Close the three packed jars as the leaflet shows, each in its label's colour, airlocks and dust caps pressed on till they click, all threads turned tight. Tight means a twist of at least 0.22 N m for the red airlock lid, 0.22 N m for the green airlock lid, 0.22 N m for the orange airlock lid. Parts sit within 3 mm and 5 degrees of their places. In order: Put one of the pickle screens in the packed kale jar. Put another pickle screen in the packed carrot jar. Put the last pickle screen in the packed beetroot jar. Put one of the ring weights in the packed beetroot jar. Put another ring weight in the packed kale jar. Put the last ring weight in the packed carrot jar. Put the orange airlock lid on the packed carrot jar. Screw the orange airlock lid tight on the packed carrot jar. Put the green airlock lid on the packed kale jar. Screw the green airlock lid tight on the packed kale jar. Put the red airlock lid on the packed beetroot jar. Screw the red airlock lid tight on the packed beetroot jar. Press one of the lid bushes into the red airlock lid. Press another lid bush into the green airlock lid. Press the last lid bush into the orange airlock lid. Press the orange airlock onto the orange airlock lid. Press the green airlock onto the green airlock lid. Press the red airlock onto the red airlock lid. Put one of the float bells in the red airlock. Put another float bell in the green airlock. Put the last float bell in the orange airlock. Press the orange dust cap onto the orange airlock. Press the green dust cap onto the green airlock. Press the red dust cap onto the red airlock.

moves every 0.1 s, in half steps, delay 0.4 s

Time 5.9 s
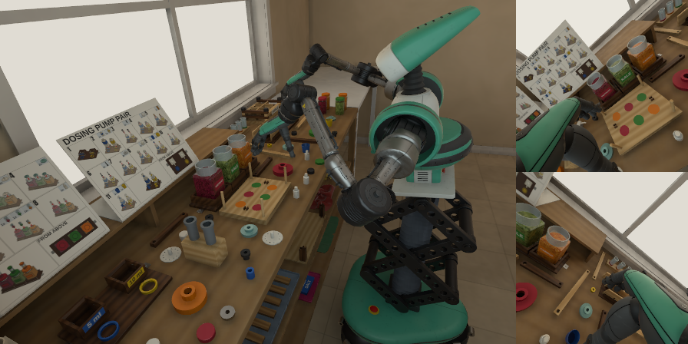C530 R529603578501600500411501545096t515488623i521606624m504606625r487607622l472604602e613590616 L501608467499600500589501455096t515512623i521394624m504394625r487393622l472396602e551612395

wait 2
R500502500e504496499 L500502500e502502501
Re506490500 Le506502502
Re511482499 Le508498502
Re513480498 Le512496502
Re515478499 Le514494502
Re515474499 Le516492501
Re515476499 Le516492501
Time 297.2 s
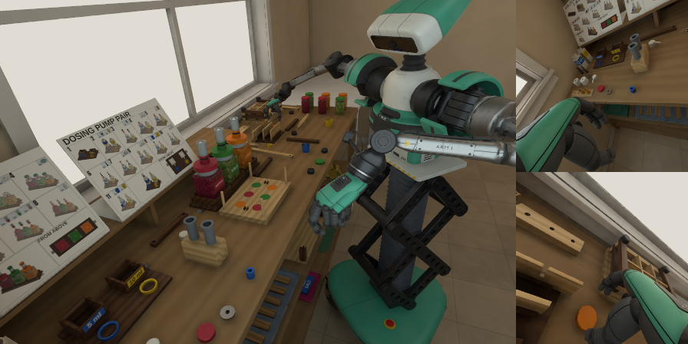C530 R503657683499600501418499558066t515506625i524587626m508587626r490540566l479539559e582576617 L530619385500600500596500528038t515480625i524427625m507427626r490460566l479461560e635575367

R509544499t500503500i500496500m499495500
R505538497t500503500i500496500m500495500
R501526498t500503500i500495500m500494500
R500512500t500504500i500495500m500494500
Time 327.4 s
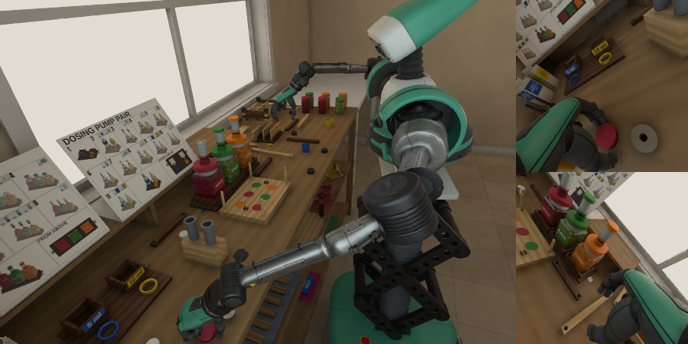C530 R515618571500600500400500502054t515512624i523581625m507582625r490540566l479539560e621581595 L452667355500600499597500476047t515487625i524425626m507424626r490460566l479461560e551583350

Lt501490498i499505498m500505498r500500499l500500499
Lt502479496i498509497m499508496r500500497l501500497
Lt502471493i498512496m499511495
L500500500r500500497
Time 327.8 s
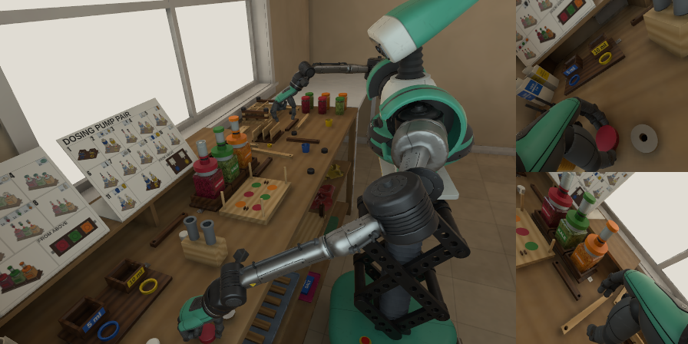C530 R515618571500600500400500502054t515512624i523581625m507582625r490540566l479539560e621581595 L452666355500600499597500476039t515484625i524431626m507430626r490460566l479461560e551583350

L500488500i499513496m500512496r500500497l501500498
L500468500i498514497l500500498
L499440502500502500500r500500497l500500498
L499416502r500500497l500500498
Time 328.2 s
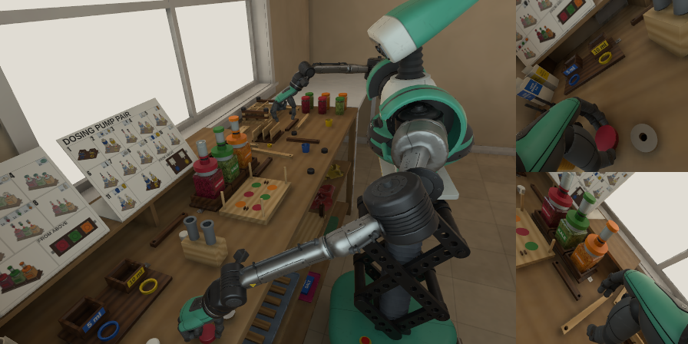C530 R515618571500600500400500502054t515512624i523581625m507582625r490540566l479539560e621581595 L452667355500600499597500476036t515482624i524431625m506431625r490460563l479461557e551583350

L498398506
L496390513r500499498l500499498
L491392527501502498500
L486396542
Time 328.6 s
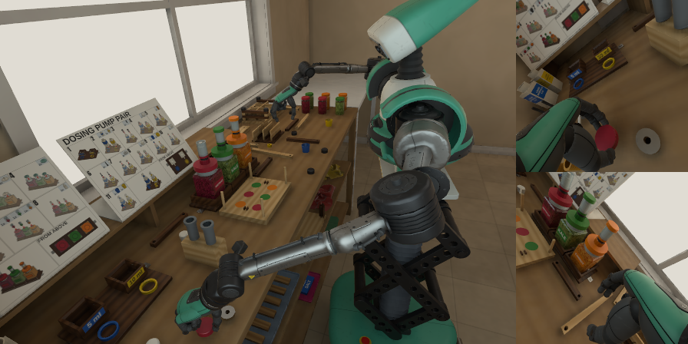C530 R515618571500600500400500502054t515512624i523581625m507582625r490540566l479539560e621581595 L452658355500600499597500475036t515482624i524431626m506430625r491460560l479461555e553582349

L480406561500504500500r499499499l500499498
L478418575
L475432584
L472444594501502498500i498514496r500499499e457478524
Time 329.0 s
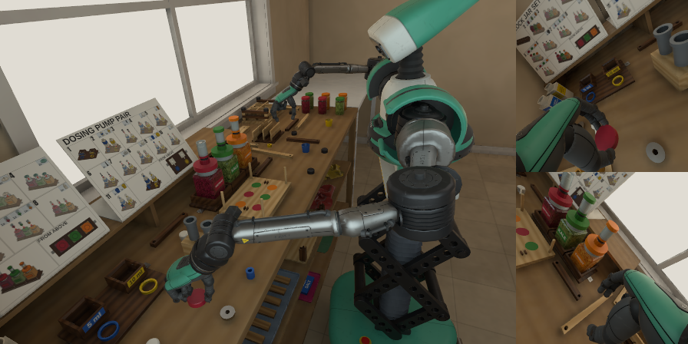C530 R516618571500600500400500502054t515512624i523581625m507582625r490540566l479539560e621581595 L451636359500600500597500475036t515482624i524431626m506430625r491459558l479460553e557579347

L470454600e451476528
L471460602500502500500e448476531
L473466603500502500500e450484538
L471462604500504500500e448480544
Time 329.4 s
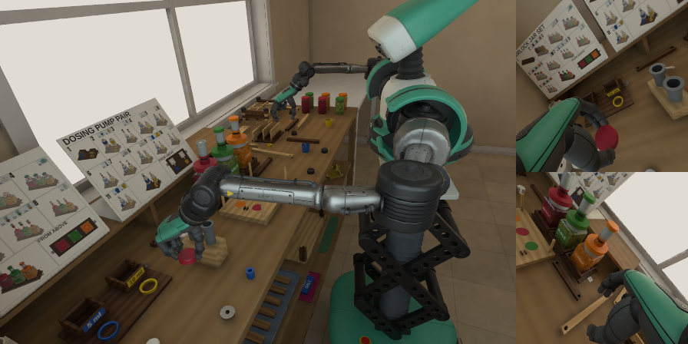C530 R515618571500600500400500502054t515512624i523581625m507582625r490540566l479539560e621581595 L446620375500600500596500474036t515482624i524431626m506430625r490459557l478459551e552577349

L473464605e449478549
L476466606e452478550
L482472608499502502500e454480552
L483472610e457480555
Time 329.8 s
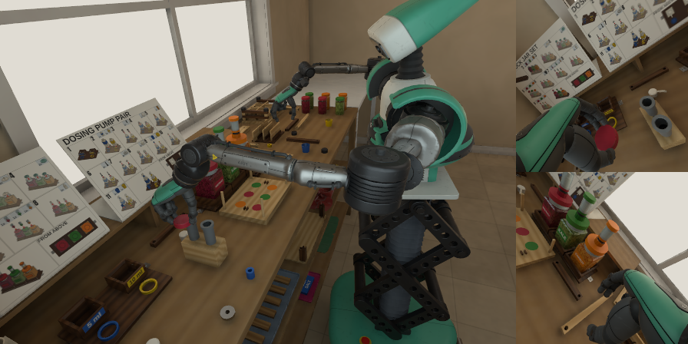C530 R515618571500600500400500502054t515512624i523581625m507582625r490540566l479539560e621581595 L440612396501600500596499472036t514482624i524431626m506430625r490458556l478459551e542572356

L488476610e460478559
L490480610500502500500e463478564
L493480611
L495482612500502500500
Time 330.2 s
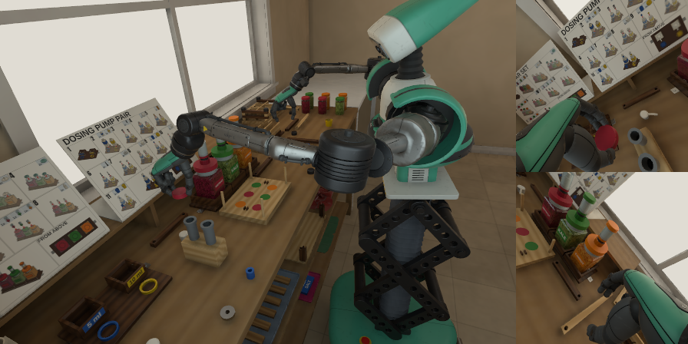C530 R515618571500600500400500502054t515512624i523581625m507582625r490540566l479539560e621581595 L435605419500600500595500470036t514482624i524431626m506430625r490458556l478459551e531568367

L498484611
L502488612501502503500
L504490613e476486581
L504490613500502500500e482486589
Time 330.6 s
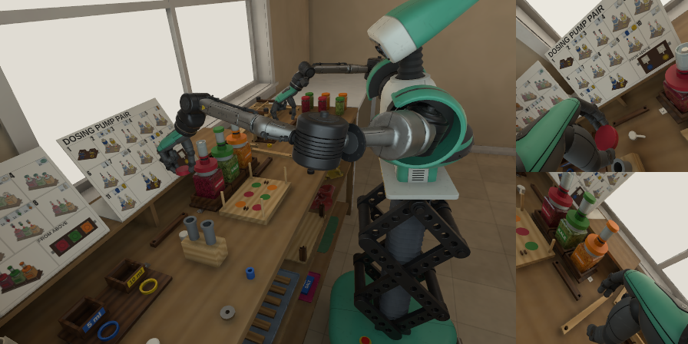C530 R515618571500600500400500502054t515512624i523581625m507582625r490540566l479539560e621581595 L433601442501600500595499469036t514482624i524431626m506430625r490458556l478459551e523563381

L505490613e486488594
L507494614
L509494608
L510498598501500503500
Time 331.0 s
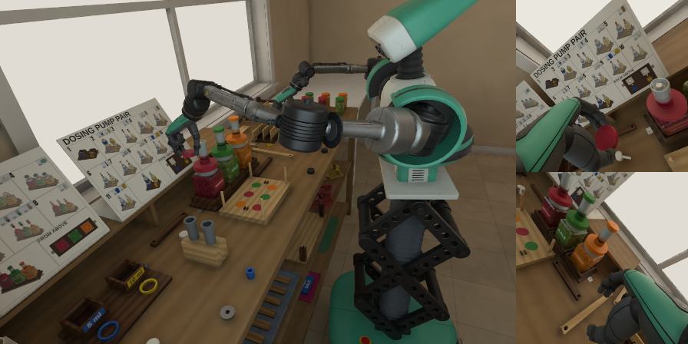C530 R515618571500600500400500502054t515512624i523581625m507582625r490540566l479539560e621581595 L433599466500600500595500468036t514482624i524431626m506430625r490458556l478459551e517561397

L510498581
L509498564
L505498542
L502498520
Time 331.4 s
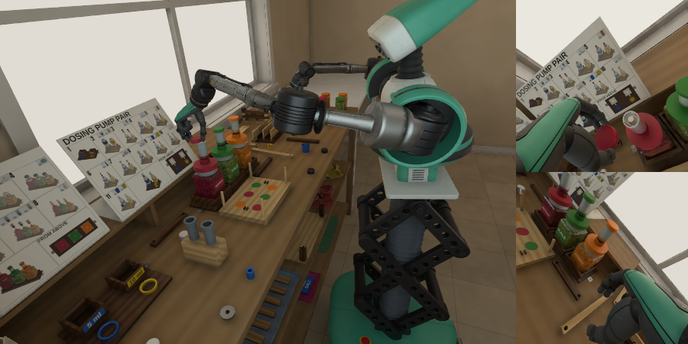C530 R515618571500600500400500502054t515512624i523581625m507582625r490540566l479539560e621580595 L435597489501600500595499468036t514482624i524431626m506430625r490458556l478459551e515560417

hold
hold
hold
hold
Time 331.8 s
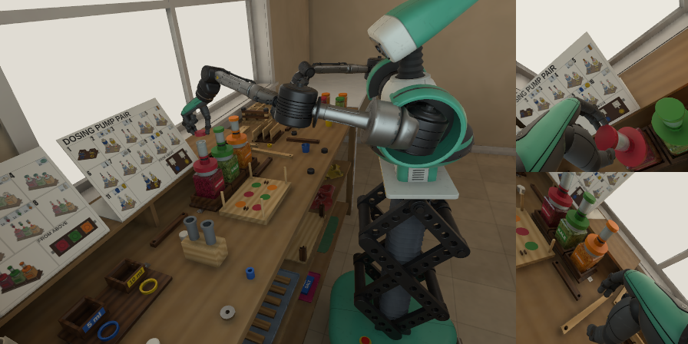C530 R515618571500600500400500502054t515512624i523581625m507582625r490540566l479539560e621580595 L436597501501600500595500467036t514482624i524431626m506430625r490458556l478459551e517561430

L495514496502500501500
L492530493506500500500
L490534493
L493526496
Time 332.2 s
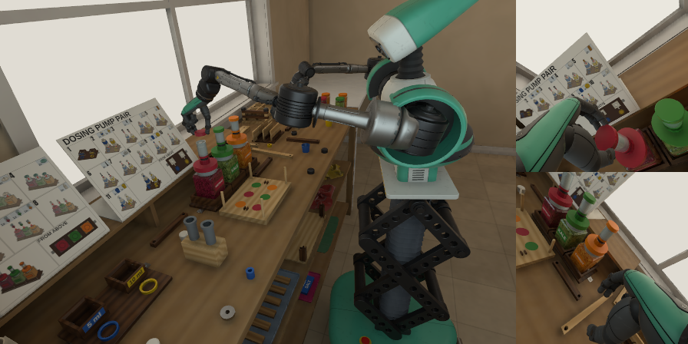C530 R515618571500600500400500502054t515512624i523581625m507582625r490540566l479539560e621580595 L436597501500600501595500468036t514482624i524431626m506430625r490458556l478459551e517561431

L498518499e498500499
L500514500
L500510500
L500508500
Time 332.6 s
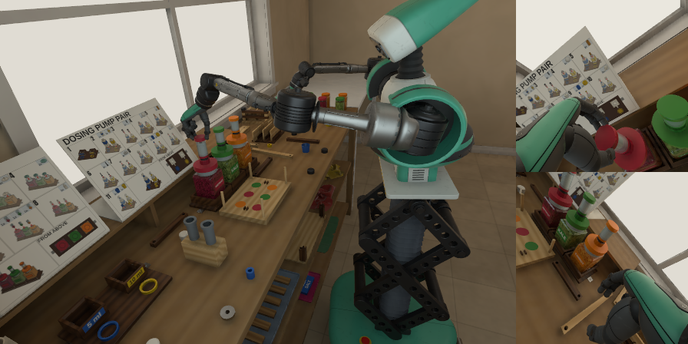C530 R515618571500600500400500502054t515512624i523581625m507582625r490540566l479539560e621580595 L434603500500600503595501467036t514482624i524431626m506430625r490458556l478459551e516563429

L501506498
L501502498
hold
hold
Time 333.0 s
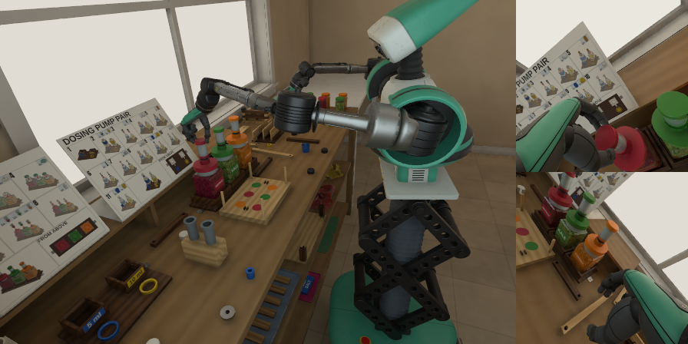C530 R515618571500600500400500502054t515512624i523581625m507582625r490540566l479539560e621581595 L434606500500600503595501468036t514482624i524431626m506430625r490458556l478459551e516564429

R500500500 L500504500
L500506500
L500510500
L500514500
L500516500
L500518500
L500520500
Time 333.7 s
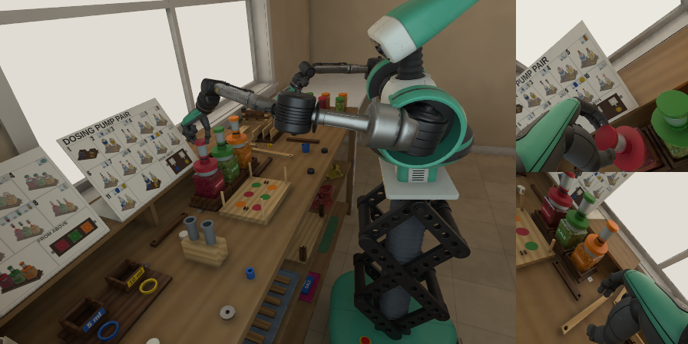C530 R516618571500600500400500502054t515512624i523581625m507582625r490540566l479539560e621581595 L434606500500600504595501468036t514482624i524431626m506430625r490458556l478459551e515564428

hold
hold
L498518499
L498514499
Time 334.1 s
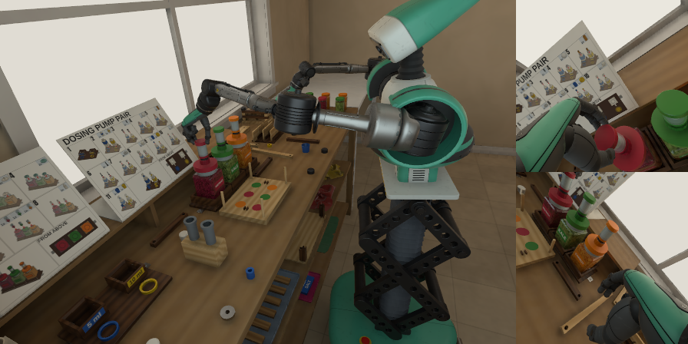C530 R516618571500600500400500502054t515512624i523581625m507582625r490540566l479539560e621581595 L434606500500600504595502467036t514482624i524431626m506430625r490458556l478459551e515565428

L500508500
L500504500
L500498500
L501496498
L501494498
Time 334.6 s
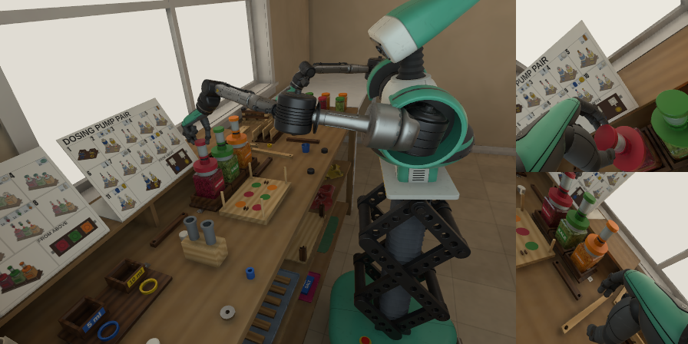C530 R516618571500600500400500502054t515512624i523581625m507582625r490540566l479539560e621581595 L434606500500600504595502468036t514482624i524431625m506431625r490458556l478459551e515565428

Lt502474494i498515496m500511497r500499499l500499500
L500494500
hold
hold
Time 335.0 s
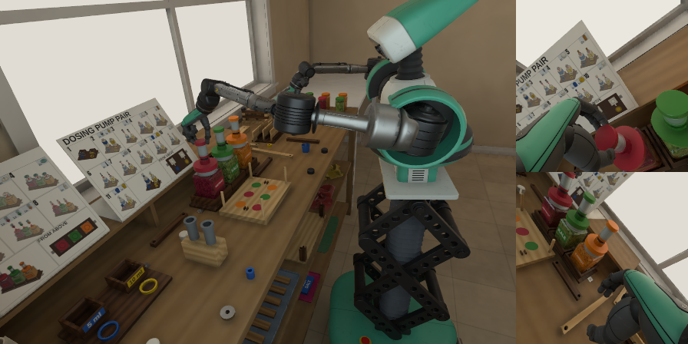C530 R515618571500600500400500502054t515512624i523581625m507582625r490540566l479539560e621581595 L434606500500600503595501467036t514482624i524431626m506430625r490458556l478459551e515564428

L500494500t501480496i499511497m500509497
Lt500493499i500504499m500503499
Lt500501500i500499500m500499500
Li499498500m500498500
Lt500501500i499498500m500498500
Lt500501500i500497500m500497500
Lt500504500i500493500m500493500r500501502l500501501
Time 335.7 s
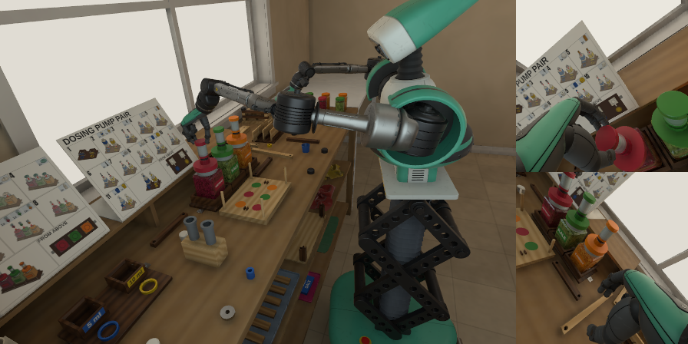C530 R515618571500600500400500502054t515512624i523581625m507582625r490540566l479539560e621581595 L434606500500600503595501468038t514484624i524431626m506430625r490457556l478458551e516564429

L500500500t501506500i500490500m500491500l501503503
Lt501504500r500501505l500501504
L501494498t501500500r500501503l501502504
L501478496t500498500r500501506l501501505
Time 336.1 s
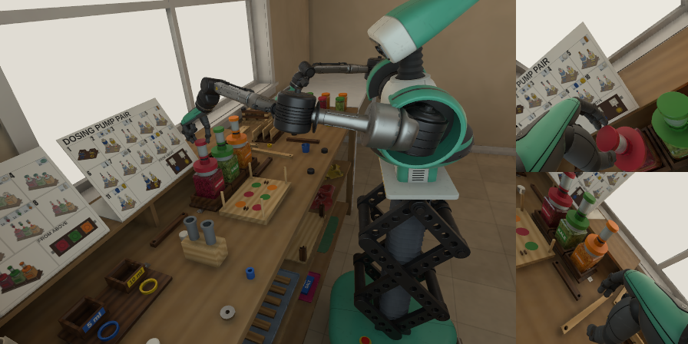C530 R516618571500600500400500502054t515512624i523581625m507582625r490540566l479539560e621581595 L434605500500600503595501468043t514485624i524428626m506427626r490457556l478458551e516564429

L507466483r500501505l501501504
L524474453r500501505l500500504
L537492424498498499500r500500502l500500502
L544508403r500500501e505482375
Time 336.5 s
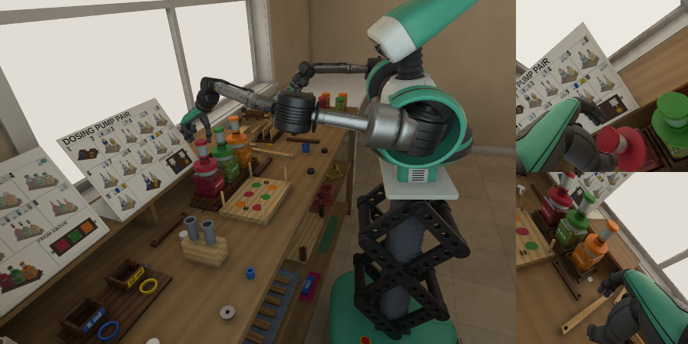C530 R515618571500600500400500502054t515512624i523581625m507582625r490540566l479539560e621581595 L434604500500600503595501467055t515489624i523419626m506419626r490459560l478460555e516564429

L548518398499496497500
L549524400
L550526403499496497500
L548528402
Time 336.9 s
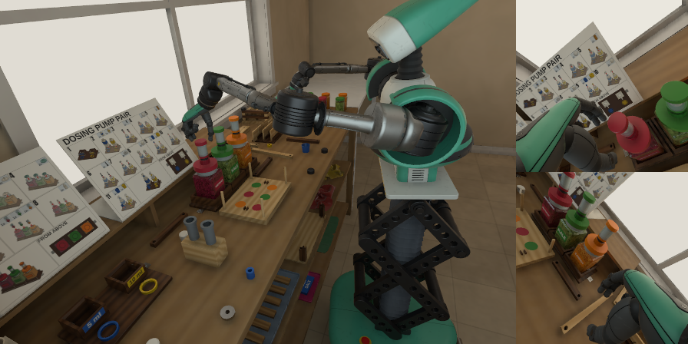C530 R515618572500600500400500502054t515512624i523581625m507582625r490540566l479539560e621581595 L439600490499600503595501468054t515488624i523419626m506419626r490460566l479461559e515561416

L549528400497496497500
L549528400497496497500e546514410
L548526402499496497500e554514412
L548526402499496497500e558518418
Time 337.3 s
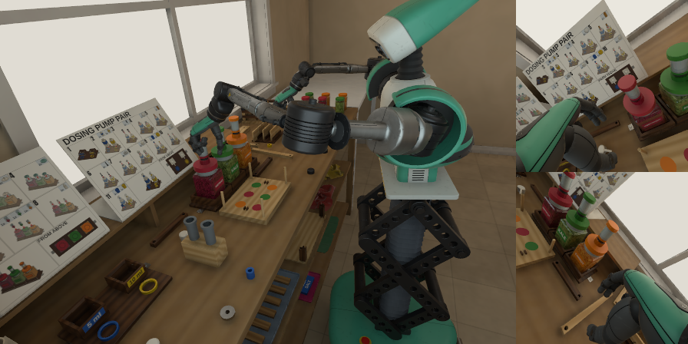C530 R515618571500600500400500502054t515512624i523581625m507582625r490540566l479539560e621581595 L450605467499600503596502471054t515488624i523419626m506419626r490460566l479461559e521561386

L548528402
L548528404496498499500
L545526405498498499500
L541524412
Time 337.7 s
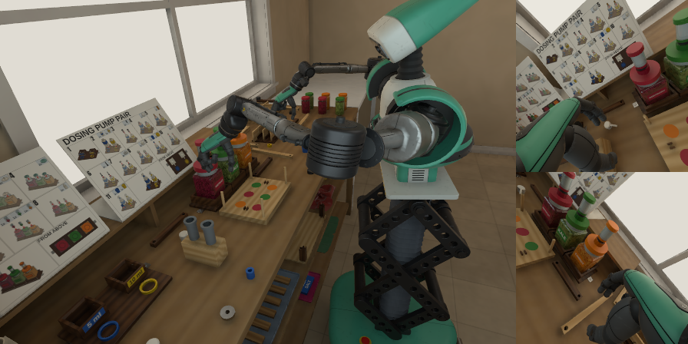C530 R515618571500600500400500502054t515512624i523581625m507582625r490540566l479539560e621581595 L459610449499600502596501474054t515488624i523419626m506419626r490460566l479461559e529563372

L537522424
L530516440499500497500
L520512456
L511506478
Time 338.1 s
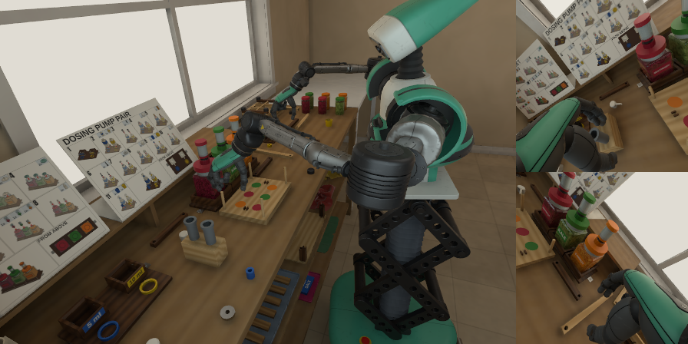C530 R515618571500600500400500502054t515512624i523581625m507582625r490540566l479539560e621580595 L469615429499600501597501475054t515488624i523419626m506419626r490460566l479461559e543570356

hold
hold
hold
hold
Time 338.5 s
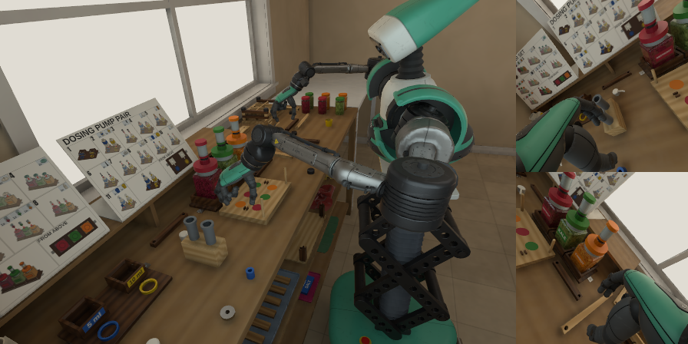C530 R516618571500600500400500502054t515512624i523581625m507582625r490540566l479539560e621580595 L474619417500600500597500476054t515488624i523419626m506419626r490460566l479461559e555575348

hold
hold
hold
hold
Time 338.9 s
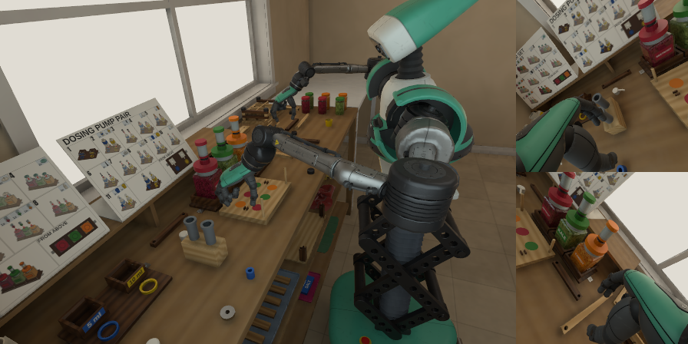C530 R515618571500600500400500502054t515512624i523581625m507582625r490540566l479539560e621580595 L474619417500600500597500475054t515488624i523419626m506419626r490460566l479461559e556575348

hold
hold
hold
hold
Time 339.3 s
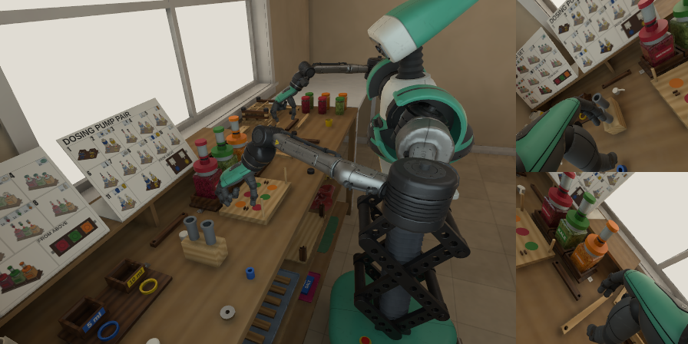C530 R515618571500600500400500502054t515512624i523581625m507582625r490540566l479539560e621580595 L474619417500600500597500475054t515488624i523419626m506419626r490460566l479461559e556575348

hold
hold
hold
hold
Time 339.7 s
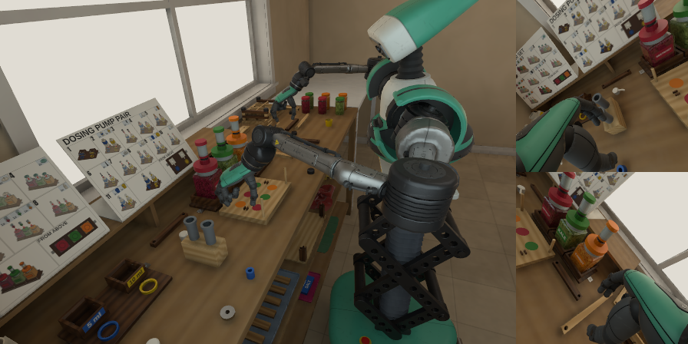C530 R515618571500600500400500502054t515512624i523581625m507582625r490540566l479539560e621580595 L474619417500600500597500475054t515488624i523419626m506419626r490460566l479461559e556575348

done
